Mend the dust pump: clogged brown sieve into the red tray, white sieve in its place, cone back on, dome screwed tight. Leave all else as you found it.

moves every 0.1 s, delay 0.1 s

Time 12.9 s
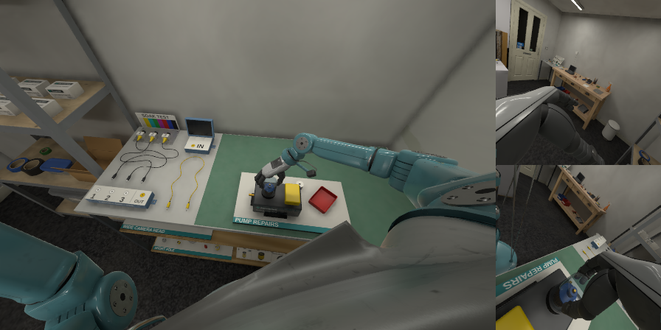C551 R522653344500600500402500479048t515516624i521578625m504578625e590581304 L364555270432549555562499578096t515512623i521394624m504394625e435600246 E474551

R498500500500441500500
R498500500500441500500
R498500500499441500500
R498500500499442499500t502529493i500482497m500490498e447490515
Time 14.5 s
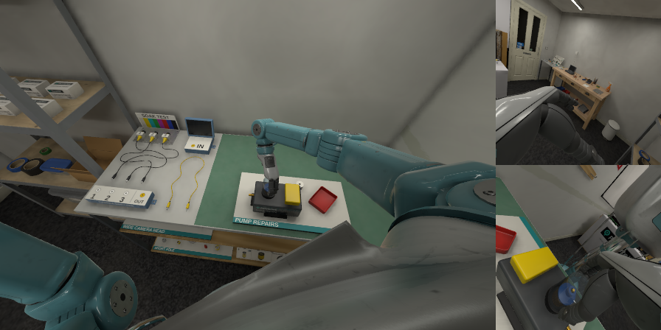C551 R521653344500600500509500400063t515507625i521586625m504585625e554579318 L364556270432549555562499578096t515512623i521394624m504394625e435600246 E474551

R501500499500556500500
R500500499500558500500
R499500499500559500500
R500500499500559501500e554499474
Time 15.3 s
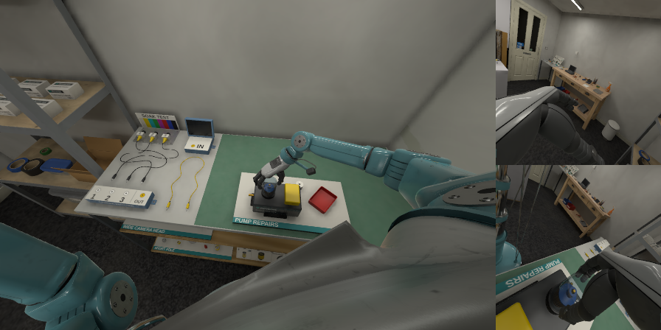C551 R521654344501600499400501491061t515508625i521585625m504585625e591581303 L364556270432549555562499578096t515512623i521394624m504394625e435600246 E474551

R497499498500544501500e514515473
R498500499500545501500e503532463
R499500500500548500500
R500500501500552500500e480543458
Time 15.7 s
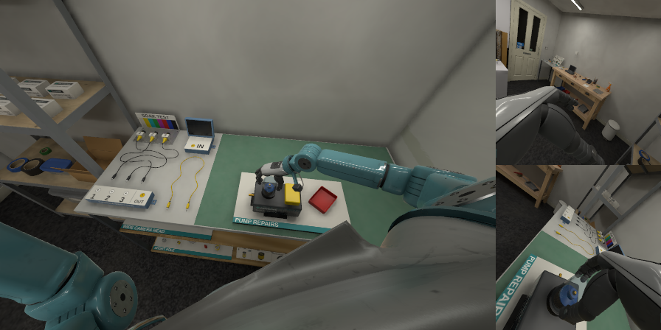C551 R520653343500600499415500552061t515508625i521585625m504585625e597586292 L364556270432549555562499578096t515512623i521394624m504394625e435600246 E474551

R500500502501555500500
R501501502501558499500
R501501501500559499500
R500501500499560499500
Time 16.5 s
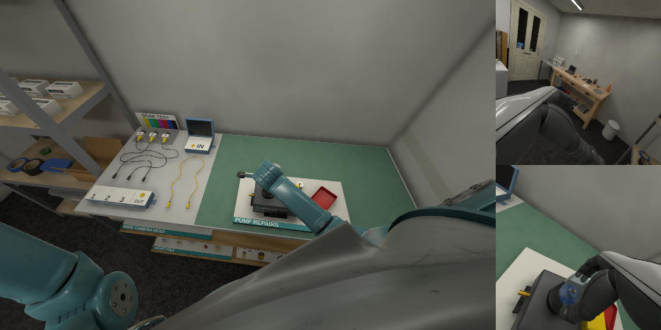C551 R521654344499600500554501584060t515509625i521584625m504584626e560613271 L364556270432549555562499578096t515512623i521394624m504394625e435600246 E474551

R498500499500521499500t500504500i500495500m500495500
R499500499499502499500t500504500i500501500m500499500
R499500499499482500500t500504500i500501500e521501499
R499500499500465500500t500502500i500498500m500498500
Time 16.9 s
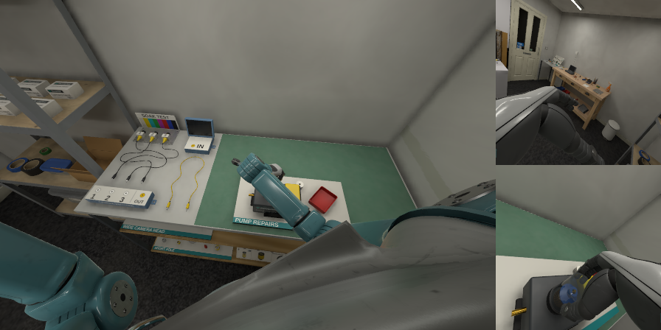C551 R521653345500600500579500561052t516513625i521580625m504580626e549612274 L364556270432549555562499578096t515512623i521394624m504394625e435600246 E474551

R500500499500452500500t500516497i500486498m500492498
R500500499500445500500t502531493i499478496m500487497e563488502
R499500499500442500500t502539489i499474494m501485496
R500500499500441501500
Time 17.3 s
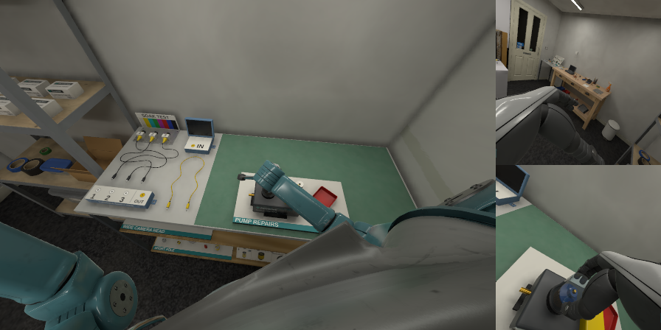C551 R521653344500600500529500596049t516515624i521579625m504579625e569611273 L364556270432549555562499578096t515512623i521394624m504394625e435600246 E474551

R500500499500441501500t503539488i499474494m501484496
R500500499499443501500
R500500499499446501500
R500500499499450501500
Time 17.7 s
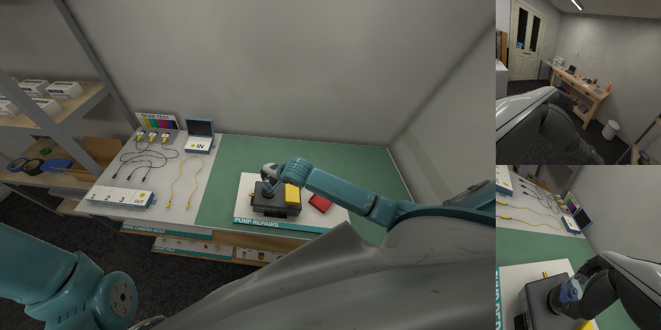C551 R520653344500600500449500586047t515515624i521578625m504578625e592597282 L364555270432549555562499578096t515512623i521394624m504394625e435600246 E474551

R501500500500454501500e510462537
R501500501500458501500
R501500501500460500500
R501500501500456500500
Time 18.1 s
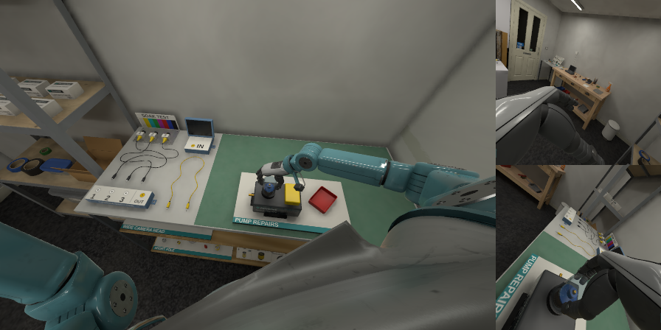C551 R521653343500600500407500536047t516515625i521577625m504578625e598581296 L364555270432549555562499578096t515512623i521394624m504394625e435600246 E474551

R500500501500451501500
R500500501500447501500
R499500501500444500500
R499500501500442500500
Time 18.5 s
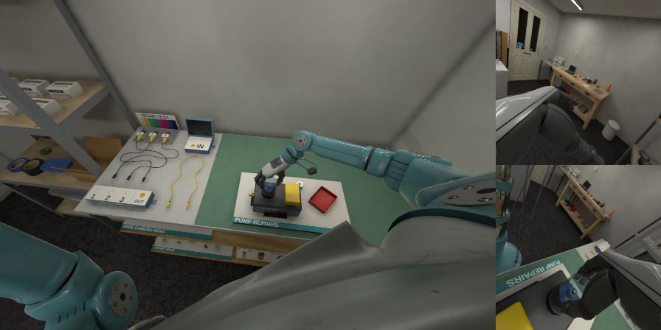C551 R521653344500600500404500470047t517516624i521577625m504578625e588582305 L364555270432549555562499578096t515512623i521394624m504394625e435600246 E474551

R499500501499441500500t500539487
R498500501499440500500e442490525
R498499501500440500500t499537489i500476494m501486496
R498499501500445500500t499519497i500488499m500493499
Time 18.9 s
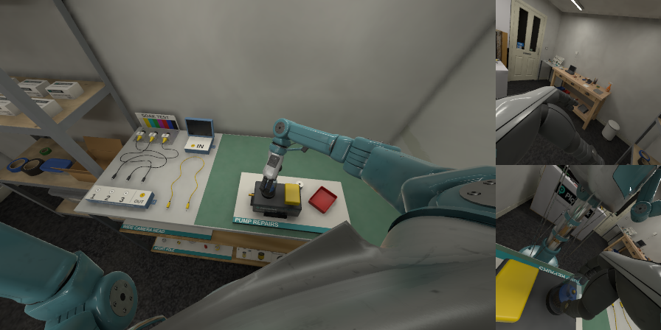C551 R522653344499600500457500410047t518516624i521578625m504578625e567581315 L364555270432549555562499578096t515512623i521394624m504394625e435600246 E474551

R497499500500453499500t501500500i499500500m500499500
R497499500500468499500t501499500i499501500m500501500
R498500500500485499500t500499500i499501500
Rt498499500i500501500m500502500
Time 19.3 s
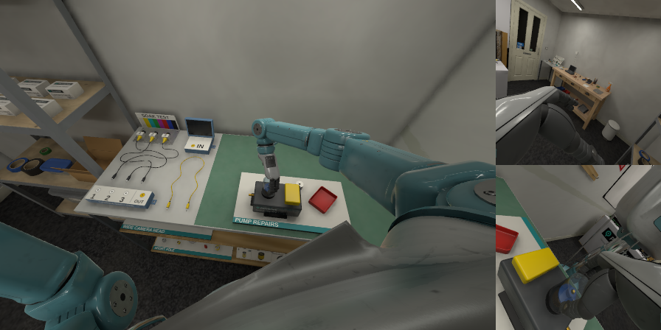C551 R522653344499600500520500402051t519514625i521580626m504579626e554578318 L364556270432549555562499578096t515512623i521394624m504394625e435600246 E474551

Rt498497500i500502500m500503500
Rt497492499i500507499m500508499
Rt497493499i500508499m500506499
Rt498497500i500504500m500502500
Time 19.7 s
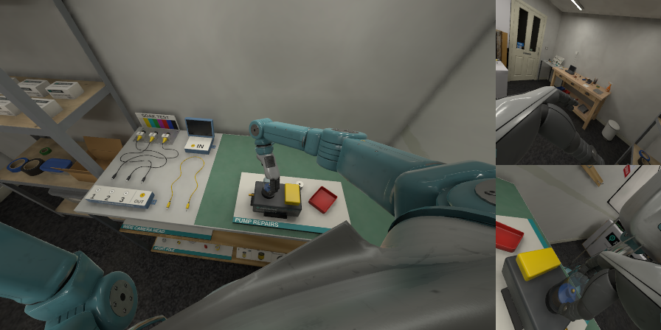C551 R521653344500600500524500403057t518511625i521583626m504583626e553578318 L364556270432549555562499578096t515512623i521394624m504394625e435600246 E474551

R500500499500509500500i500499500m500499500
R500500499500524500500t499502500
R500500499500540500500
R500501499499551500500i500499500e538505492
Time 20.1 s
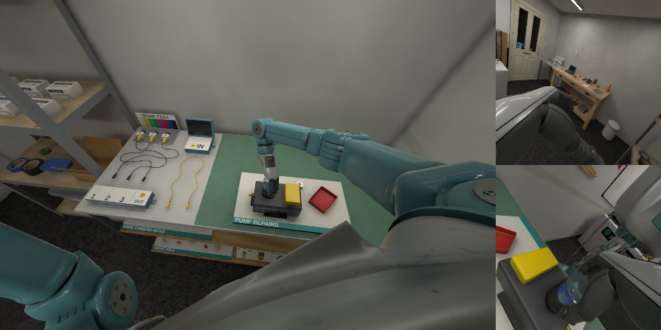C551 R521653344500600500509500400063t516508624i521586625m504585625e555579318 L364556270432549555562499578096t515512623i521394624m504394625e435600246 E474551

R500500499499557500500
R500500499500558500500
R500500499500558501500
R500500499500559501500
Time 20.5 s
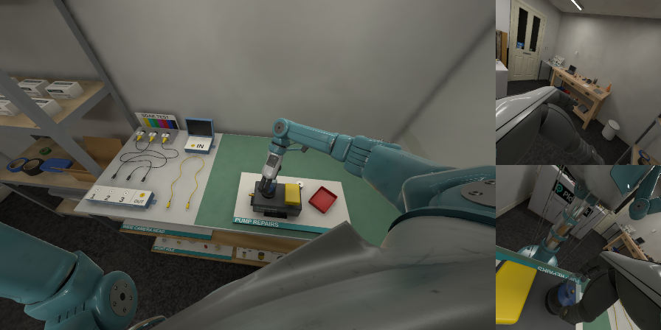C551 R521653344501600500437500422062t515509624i521585625m504585625e573581313 L364555270432549555562499578096t515512623i521394624m504394625e435600246 E474551

R500499500500557501500e548494475
R499500500500553500500
R499500500500549500500
R499501498500545501500e523499481
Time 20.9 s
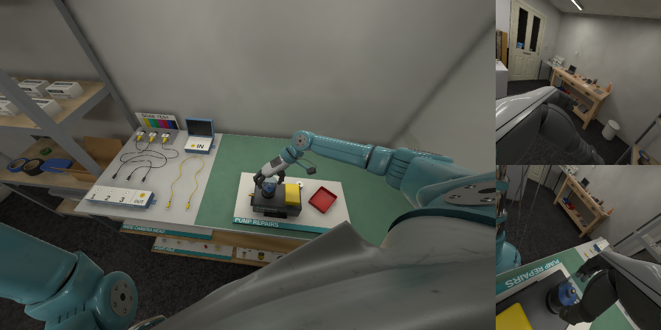C551 R521653344501600500400501491062t515509624i521585625m504585625e592580303 L364556270432549555562499578096t515512623i521394624m504394625e435600246 E474551

R498500498500543501500e514515473
R497500498500545501500e503532463
R498500500500548500500
R500500502500552500500e481543459
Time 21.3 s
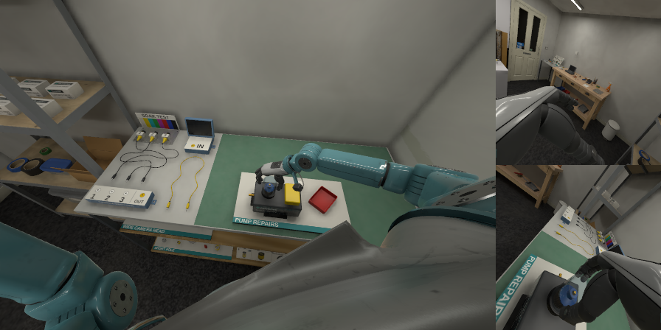C551 R520653343500600499415500552062t515509624i521585625m504585625e598585292 L364555270432549555562499578096t515512623i521394624m504394625e435600246 E474551

R501500503501555499500
R501500502500558499500
R500500501500560499500
R500500500500560499500
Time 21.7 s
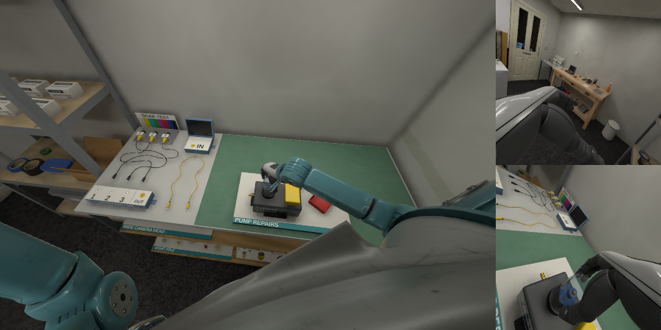C551 R520653344499600499474500597062t515509624i521585625m504585625e586603277 L364556270432549555562499578096t515512623i521394624m504394625e435600246 E474551

R500501500500559499500
R499501500499556499500t500505500i500495500m500496500e437511503
R498500499499550499500t500506500i500494500m500495500
R498499499499538498500m500495500
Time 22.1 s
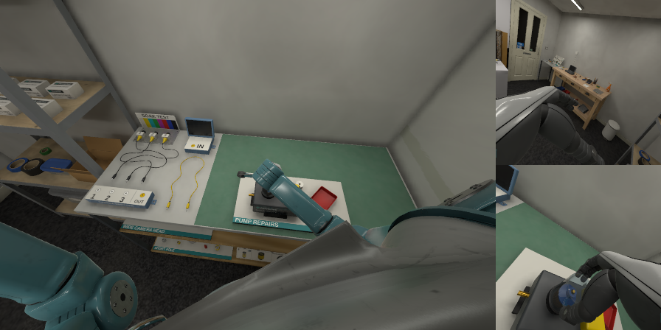C551 R521653345498600500554501584060t515509624i521584625m504585625e560613271 L364556270432549555562499578096t515512623i521394624m504394625e435600246 E474551

R498500499499521499500t500505500i500495500m500495500
R498500499500503499500t500499500i501500500m500495500e498499504
R499500499500482500500t501508500i500494500m500497500
R499501499500465500500t502523496i500484498m501492498
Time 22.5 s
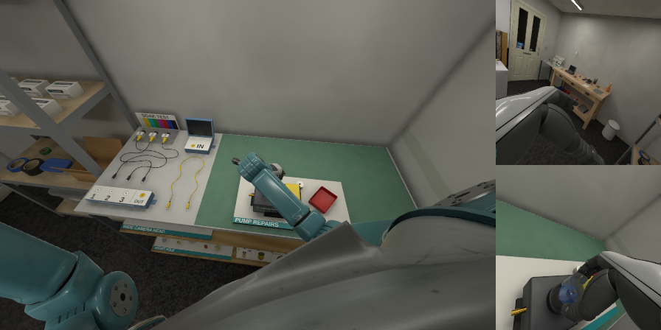C551 R521653344500600500579500561052t515514624i521580625m504580626e549612274 L364556270432549555562499578096t515512623i521394624m504394625e435600246 E474551

R499500499500452500500t503537490i499475495m501488497
R499500499500445500500t503538489i499475494m501487496e563488502
R499500499500442500500t503539488i499473493m501485496
R500500499500442501500
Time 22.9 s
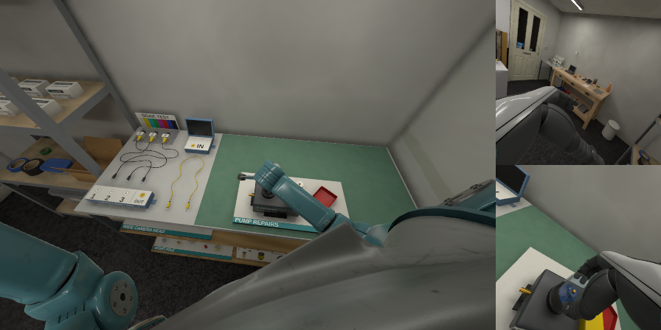C551 R521653344500600500529500596048t515516624i522578625m504579625e569611273 L364555270432549555562499578096t515512623i521394624m504394625e435600246 E474551

R500500499499442501500t504539488
R499500499499443501500
R499500499500446501500
R499500499500450501500
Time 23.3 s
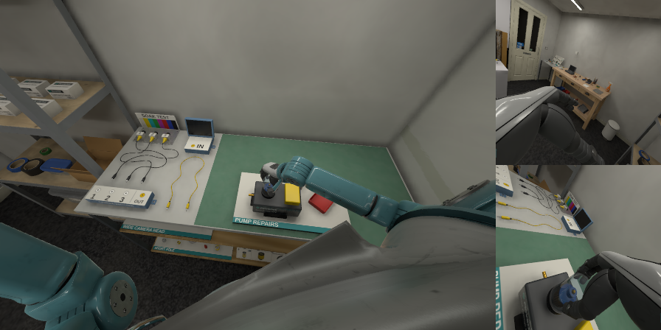C551 R520653344501600499449501586047t513516624i522577625m504579625e592597282 L364556270432549555562499578096t515512623i521394624m504394625e435600246 E474551

R499500500500453501500e509461539
R499500500499456501500t507539487e499466537
R500501501499457501500
R500501501500455500500e481495522
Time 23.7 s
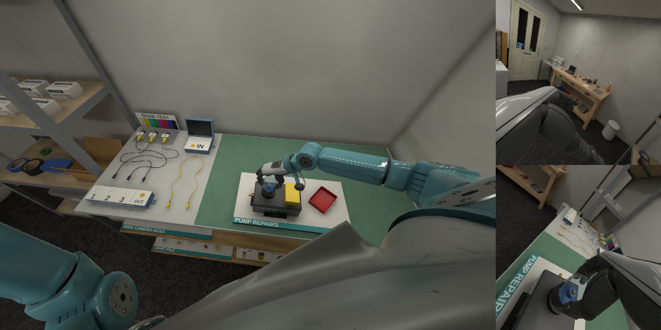C551 R521653343501600500406501534047t514516624i522577625m504579625e598580297 L364556270432549555562499578096t515512623i521394624m504394625e435600246 E474551

R499500500500452501500
R499500499499448501500
R499500499499444501500
R499500499500441500500
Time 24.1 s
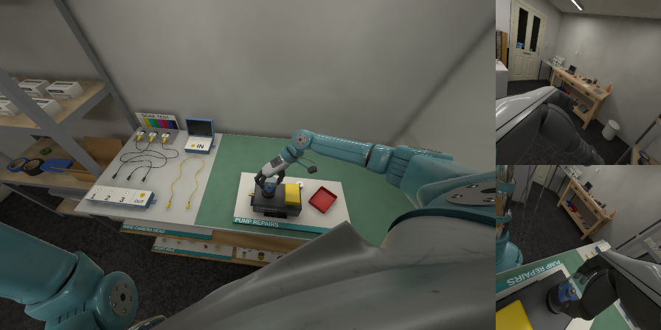C551 R521653344500600500405500469047t517516624i523578625m504578625e588580306 L364556270432549555562499578096t515512623i521394624m504394625e435600246 E474551

R499500499500440500500
R499500500499440500500
R499500500499441500500t502539488
R499499500500446499500
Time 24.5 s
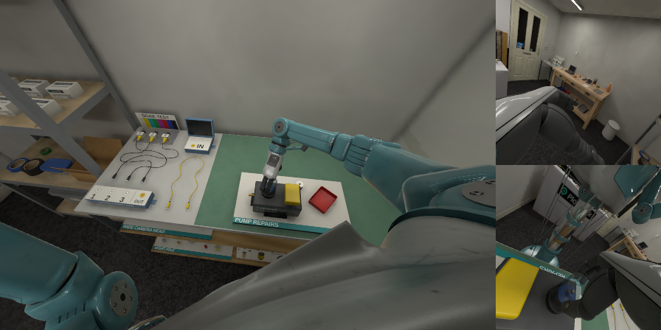C551 R522653344499600500459500409047t517516624i523578625m504578625e567580315 L364556270432549555562499578096t515512623i521394624m504394625e435600246 E474551

R499499500500454499500
R499498500500470499500e481494505
R499496499500486499500
R499496499
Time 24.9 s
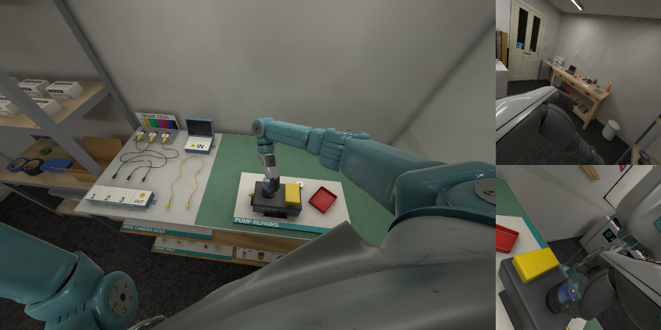C551 R522652344499600500521500402047t517516624i523578625m504578625e554578319 L364556270432549555562499578096t515512623i521394624m504394625e435600246 E474551

hold
R499499500
hold
hold
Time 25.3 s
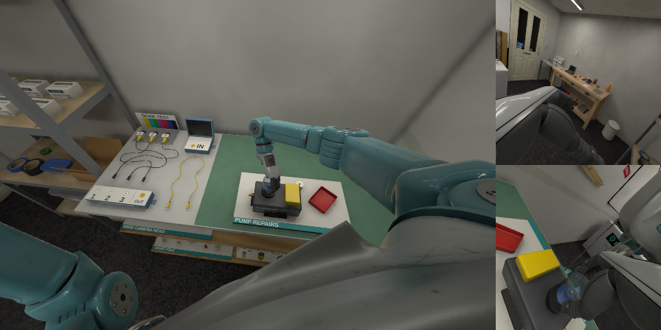C551 R521651344500600500524500403047t517516624i523578625m504578625e554577319 L364556270432549555562499578096t515512623i521394624m504394625e435600246 E474551

R500487499t501537489i497476494m501487497
R500472500t501533491i497478495m501489497
R501460501500501500500t501530493i498480496m501490498
R500458502499504500500t501528494i499482497e517479508
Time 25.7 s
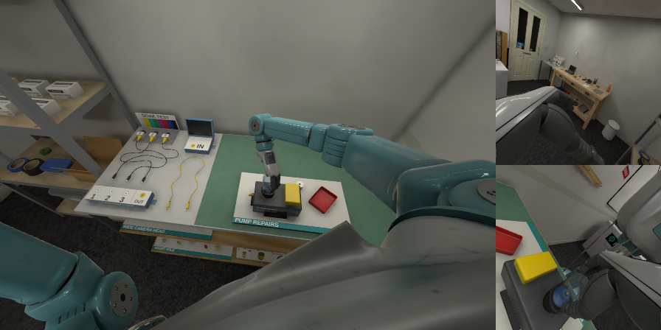C551 R521646344500600500524500403047t516516624i521578625m504579625e557576320 L364556270432549555562499578096t515512623i521394624m504394625e435600246 E474551

R501469506499515500500t501526494i499483497m501491498e514482507
R501483511499528500500t501525494i499484497e512490503
R502496514499535500500t501525495
R502501515500536500500t501524495
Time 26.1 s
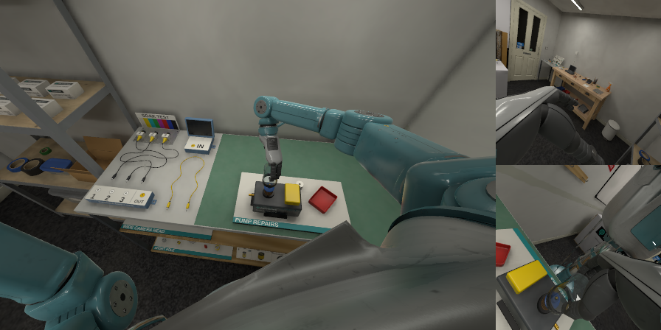C551 R522633347500600500504500400048t515515624i521578625m504579625e563569322 L364556270432549555562499578096t515512623i521394624m504394625e435600246 E474551

R502504515500536500500t501523495i499485497m501492498
R502505515500536500500
R502507514500536500500t502523496
R501507515500536500500
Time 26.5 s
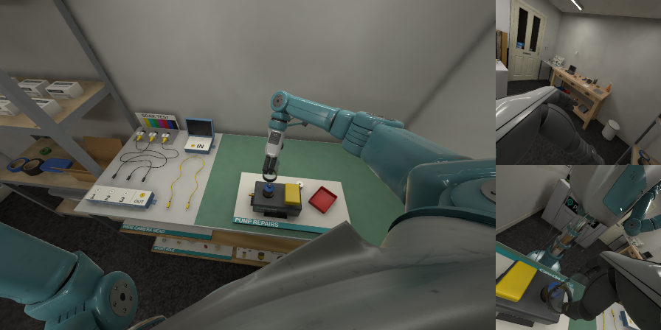C551 R522634353500600499453500411048t515515624i522578625m504579625e568570321 L364555270432549555562499578096t515512623i521394624m504394625e435600246 E474551

R502507515500536500500
R502508515501536500500i498486498
R502509514501536500500
R501510514500535500500
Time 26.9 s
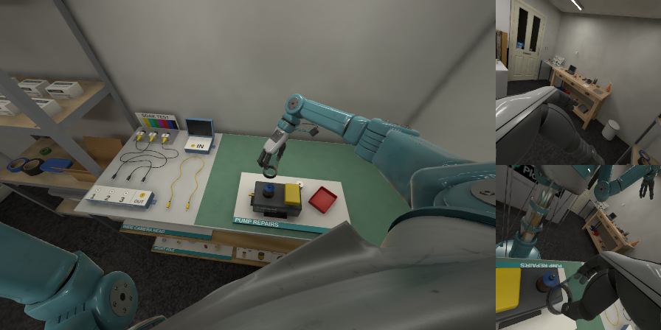C551 R523637359500600499416500446048t515515624i522578625m504579625e576573317 L364555270432549555562499578096t515512623i521394624m504394625e435600246 E474551

R501511514500535501500
R501512515500536500500
R502515514500536500500
R502517514501536500500e513501492
